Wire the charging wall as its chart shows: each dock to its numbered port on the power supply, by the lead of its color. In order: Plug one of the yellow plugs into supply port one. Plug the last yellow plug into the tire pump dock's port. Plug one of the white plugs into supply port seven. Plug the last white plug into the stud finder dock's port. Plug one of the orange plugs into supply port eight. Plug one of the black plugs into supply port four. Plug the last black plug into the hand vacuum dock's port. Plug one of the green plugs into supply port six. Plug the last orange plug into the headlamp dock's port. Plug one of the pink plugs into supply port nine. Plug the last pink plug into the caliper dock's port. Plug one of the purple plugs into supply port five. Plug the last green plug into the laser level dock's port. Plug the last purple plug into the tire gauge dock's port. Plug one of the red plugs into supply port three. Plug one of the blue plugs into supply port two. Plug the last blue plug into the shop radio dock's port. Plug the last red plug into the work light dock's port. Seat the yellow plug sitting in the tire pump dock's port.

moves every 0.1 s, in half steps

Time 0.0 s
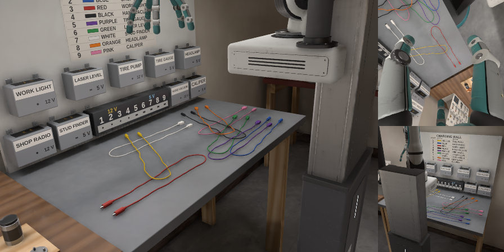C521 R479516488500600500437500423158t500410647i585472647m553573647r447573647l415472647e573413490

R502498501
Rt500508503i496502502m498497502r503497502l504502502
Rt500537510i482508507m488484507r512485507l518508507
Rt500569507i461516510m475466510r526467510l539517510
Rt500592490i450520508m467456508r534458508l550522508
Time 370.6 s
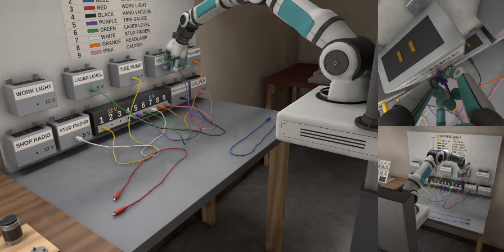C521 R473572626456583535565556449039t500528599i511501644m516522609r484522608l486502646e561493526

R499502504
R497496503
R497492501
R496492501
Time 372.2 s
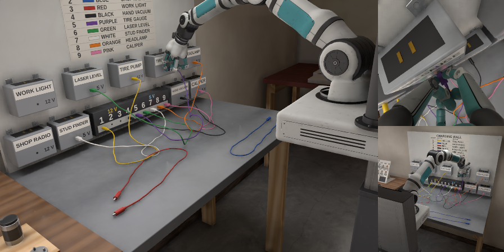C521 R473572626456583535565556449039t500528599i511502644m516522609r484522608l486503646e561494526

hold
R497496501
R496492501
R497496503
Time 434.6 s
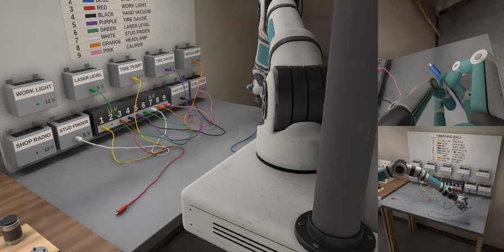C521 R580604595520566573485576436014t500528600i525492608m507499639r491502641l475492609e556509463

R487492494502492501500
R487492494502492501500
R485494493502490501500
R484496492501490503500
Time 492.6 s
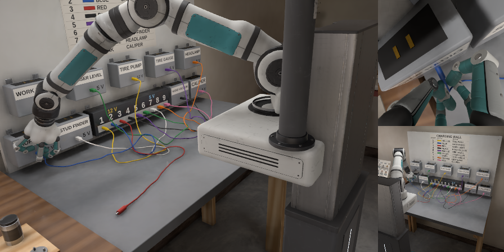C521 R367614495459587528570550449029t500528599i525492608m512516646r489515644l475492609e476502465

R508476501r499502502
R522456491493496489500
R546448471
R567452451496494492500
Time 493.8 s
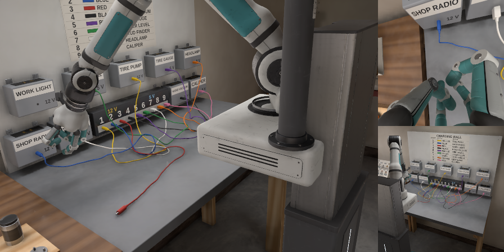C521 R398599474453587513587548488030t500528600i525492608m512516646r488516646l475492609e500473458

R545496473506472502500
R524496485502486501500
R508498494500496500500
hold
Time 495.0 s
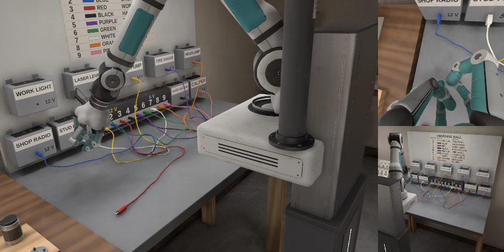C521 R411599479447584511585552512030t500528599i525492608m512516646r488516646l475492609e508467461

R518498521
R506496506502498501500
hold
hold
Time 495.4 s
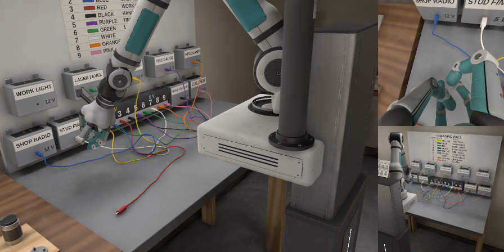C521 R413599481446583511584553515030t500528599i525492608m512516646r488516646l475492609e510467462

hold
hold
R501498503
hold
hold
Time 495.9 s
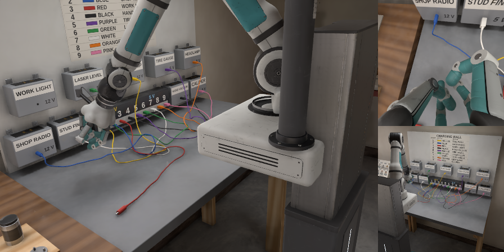C521 R413599482446583511584553515030t500528599i525492608m512516646r488516646l475492609e509467462

R504496501
hold
hold
B496502500
B486507500
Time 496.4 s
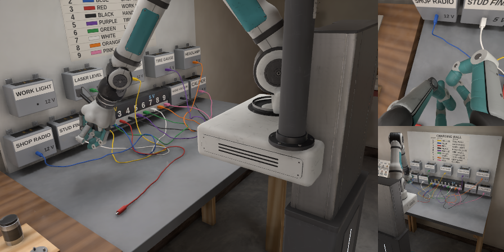C521 R413599482446583511584553515030t500528599i525492608m512516646r488516646l475492609e510467461

B474513500
B466516501
B468515501
B479510500
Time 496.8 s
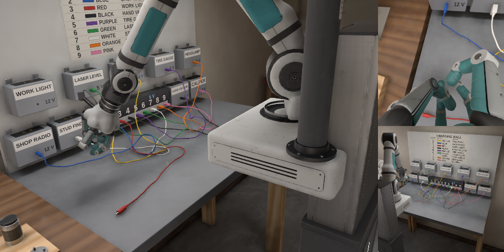C521 R419598469446583511584553516030t500528600i525492608m512516646r488516646l475492609e516467448

hold
hold
hold
hold
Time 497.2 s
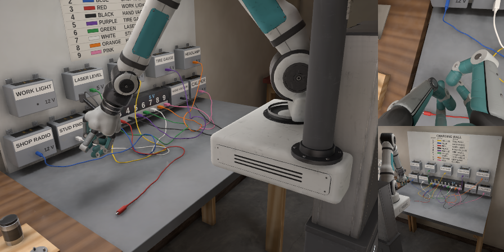C521 R420599467446583511584553515030t500528599i525492608m512516646r488516646l475492609e517467447

hold
hold
hold
hold
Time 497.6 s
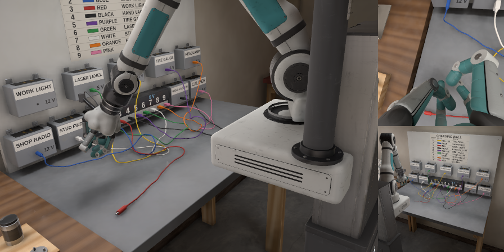C521 R420599466446583511584553516030t500528600i525492608m512516646r488516646l475492609e517467447

R511498493501492503500
R522498484503482503500
R533500477503474505500
R539502473502470507500
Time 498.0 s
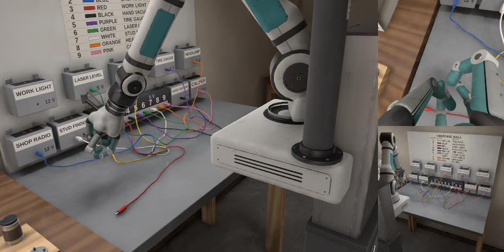C521 R424599463443582506580554526030t500528599i525492608m512516646r488516646l475492609e519466447

R540502469500468506500
R541504467496466505500
R542504468492464504500
R540502469491464503500
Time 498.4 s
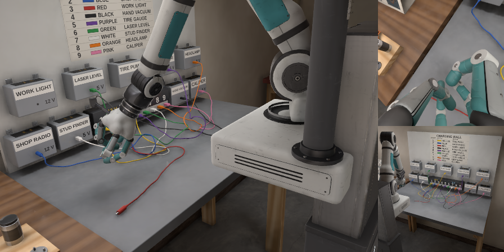C521 R432600456440579489568558545030t500528600i525492608m512516646r488516646l475492609e522464448

R540502469489466501500
R540504469488468498500
R537502472489466496500
R534502473489466496500
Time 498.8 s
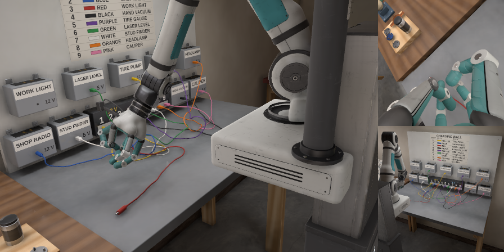C521 R441601448446578468556561556030t500528599i525492608m512516646r488516646l475492609e523464451

R532502473489466494500
R530504474490466492500
R527516475492468491500
R526532479494472492500
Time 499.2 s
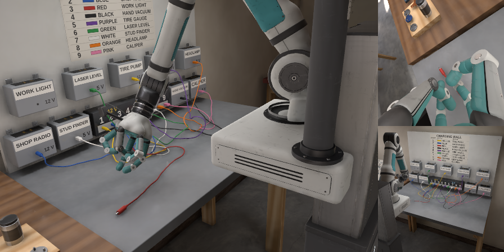C521 R447603442461578451544563564030t500528600i525492608m512516646r488516646l475492609e520466454

R517552487496480494500
R508566494496490499500
R504558499
R504540501500500500500
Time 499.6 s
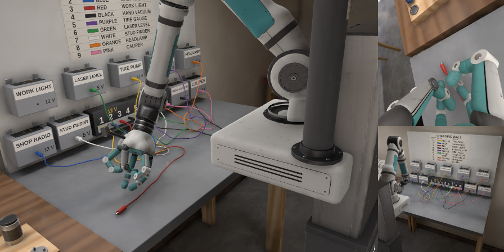C521 R450615440468577445539564566030t500528599i525492608m512516646r488516646l475492609e509475459

R504522499
R503510499
R502502501
hold
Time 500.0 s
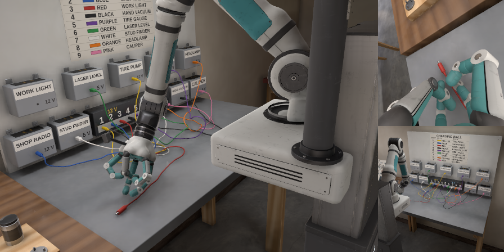C521 R450619440468577445539563567030t500528600i525492608m512516646r488516646l475492609e507477459

hold
hold
R501514492
R497530482502498501500
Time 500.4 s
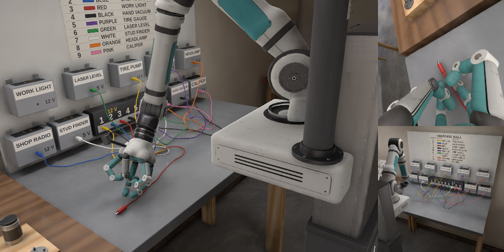C521 R450622438468577445539563567030t500528599i525492608m512516646r488516646l475492609e506478459

R497534484
R497530489
R497520491
R496508488
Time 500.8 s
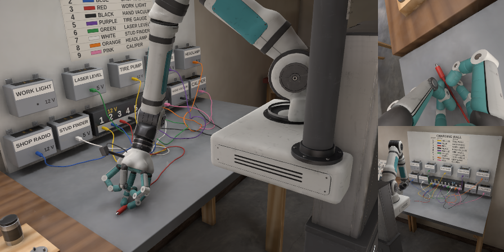C521 R448627436469578446539563567027t500528599i525492608m511515646r488515645l475492609e500482459

R499504491m501502501r500502502
Rm502505502r500503503
Rm502507504r501504503
Rm502509504r500507503
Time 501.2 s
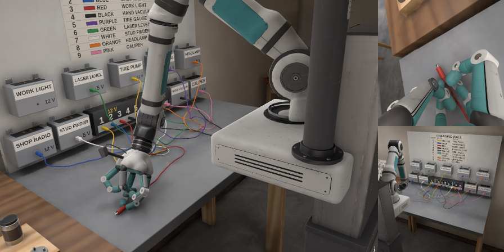C521 R448627435468578446539563567026t500528600i525492608m511514645r489513646l475492609e500483458

Rm502511504r498510504
Rm494497500r506497500
Rm491490493r508492496
hold
Rm494495495r505497497
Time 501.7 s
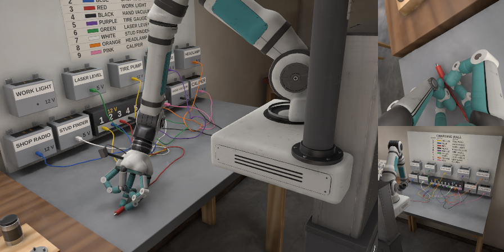C521 R448628435469578446539563568021t500528599i525492608m509510645r491510646l475492609e500483458

Rm496500499r505502499
hold
Rr505501499
hold
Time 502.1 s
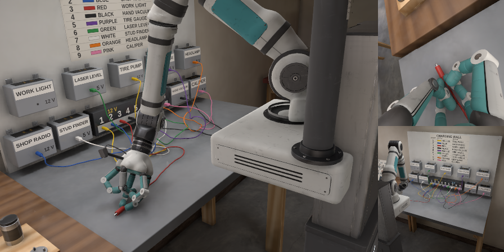C521 R448628435469578446539563567020t500528600i525492608m509509644r491510646l475492609e500483458

hold
hold
R502482501
R502464501
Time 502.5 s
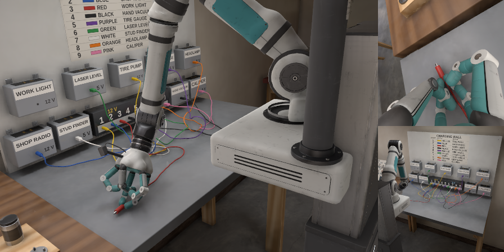C521 R448627435468578446539563567020t500528599i525492608m509509644r491510646l475492609e501482458

R503460499499502502500
R503466499
R503478499498500499500
hold
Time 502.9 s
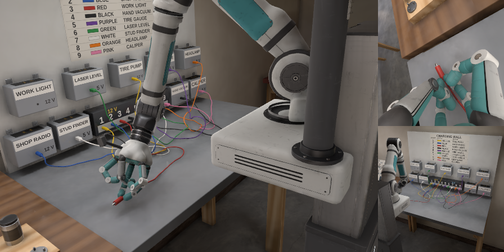C521 R448620435468577445539563567020t500528600i525492608m509509644r491510646l475492609e505477457

hold
hold
Rm494496499r505495498
Rm491491492r509491493
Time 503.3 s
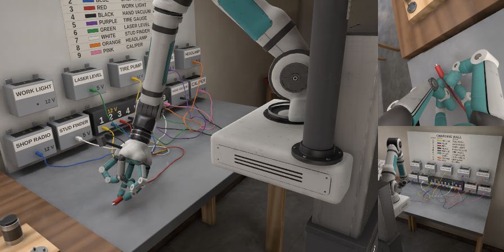C521 R448620435468577445539564567019t500528599i525492608m509508645r491509646l475492609e505477457

hold
Rm492495493r509495494
Rm493500497r507500497
Rm494502499
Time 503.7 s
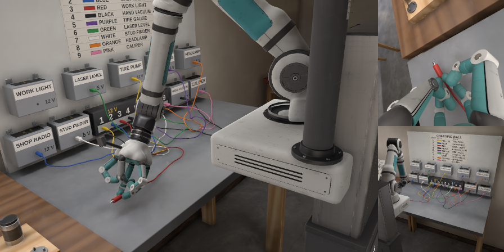C521 R448620435468577445539564567015t500528600i525492608m508503641r491504643l475492609e505477457

hold
hold
hold
Rm490493492r511493492
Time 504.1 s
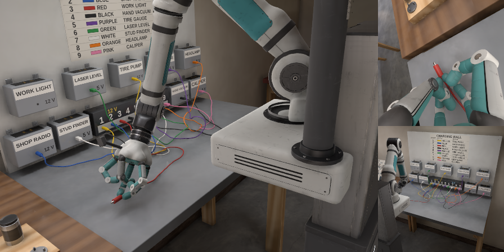C521 R448620435468577445539564567016t500528599i525492608m508504642r491505644l475492609e505477457

hold
hold
Rm491498495r509497495
Rm491499496r509499497
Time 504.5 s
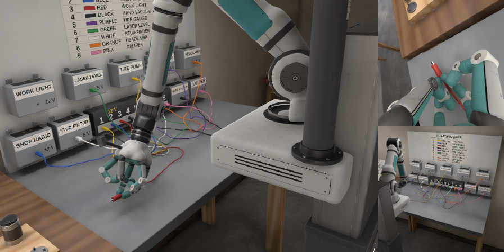C521 R448620435468577445539564567014t500528600i525492608m508500639r491501641l475492609e505477457

Rm491500497
hold
hold
hold
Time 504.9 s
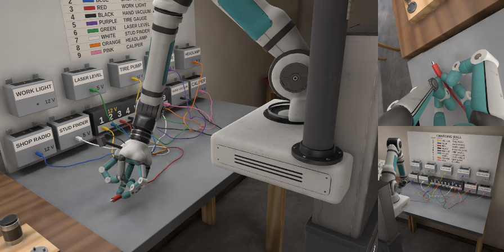C521 R448620435468577445539564567014t500528599i525492608m508501640r491502642l475492609e505477457

R498486506504508501500
R495472509509516503500
R492460512513522506500
R487452515513528506500
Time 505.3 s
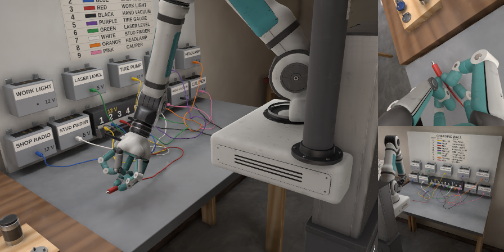C521 R445613437459580456546560565014t500528599i525492608m508501640r491502642l475492609e511472453

R485446518513532504500
R485446520515532505500
R483448520513532506500
R478448520511534506500
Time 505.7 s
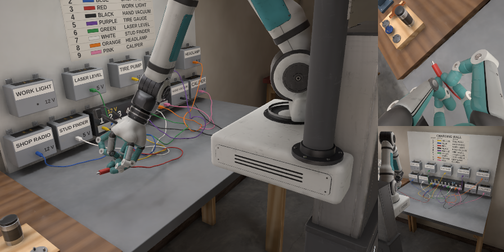C521 R441603442448581473558557559014t500528600i525492608m508501640r491502642l475492609e523464447

R477450524509534505500
R475452525509534505500
R474456527506534502500
R472458528504536501500
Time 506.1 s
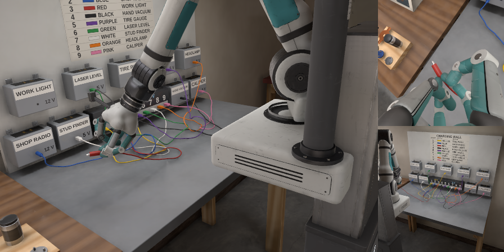C521 R434592448441581494572555543014t500528599i525492608m508501640r491502642l475492609e531460443

R471462530502536501500
R471464530500534500500
R468466533498536499500
R466468533497536501500
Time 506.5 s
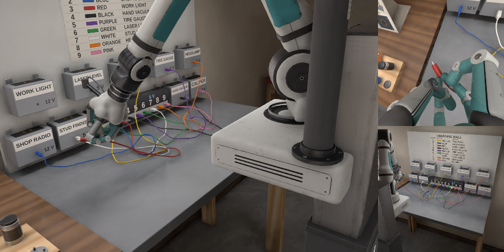C521 R427585456442581510581555521014t500528600i525492608m508501640r491502642l475492609e532459441

R466472533497534501500
R465472535499536502500
R465474535497536501500
R465476535496534501500
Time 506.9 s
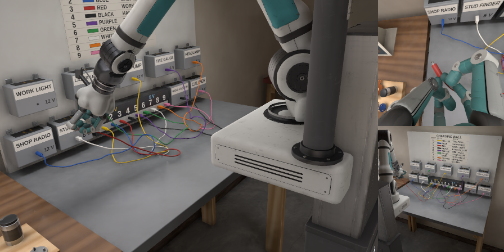C521 R420581462445581522583556501014t500528599i525492608m508501640r491502642l475492609e529461441

R467478535494534500500
R467476535491534501500
R467478535491534501500
R465478535490534499500
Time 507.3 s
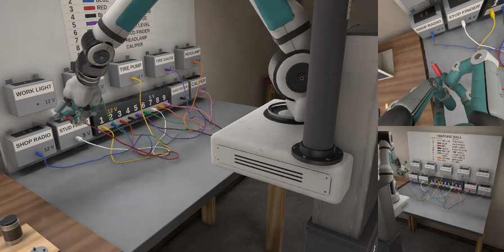C521 R411576471454583531579555472014t500528600i525492608m508501640r491502642l475492609e523463442

R463480536490532499500
R459480539489530501500
R453480545487528502500
R447482552487526502500
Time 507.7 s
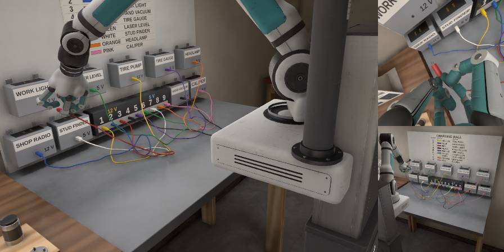C521 R401572481461586532570550450014t500528599i525492608m508501640r491502642l475492609e515468445

R440488554491518501500
R437494555496508501500
R442500552
R448504548
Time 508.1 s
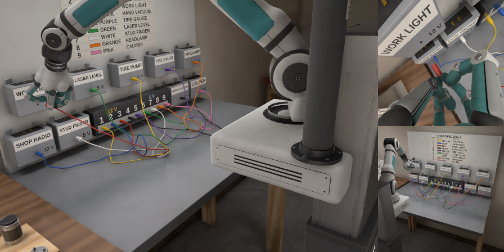C521 R387572492463588531567548444014t500528600i525492608m508501640r491502642l475492609e503477451

R458506537
R470506528
R487502515
R499500504
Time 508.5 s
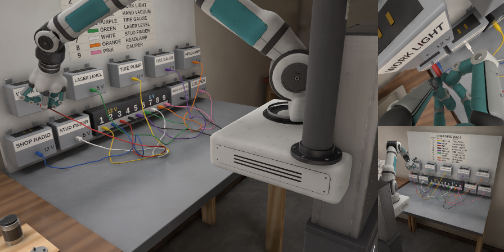C521 R381574497463587531567548444014t500528599i525492608m508501640r491502642l475492609e497484454

hold
hold
hold
hold
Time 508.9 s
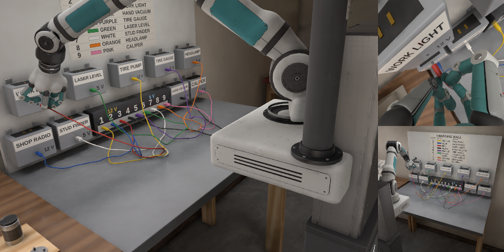C521 R381574497463587531567549444014t500528599i525492608m508501640r491502642l475492609e497484454

hold
hold
hold
hold
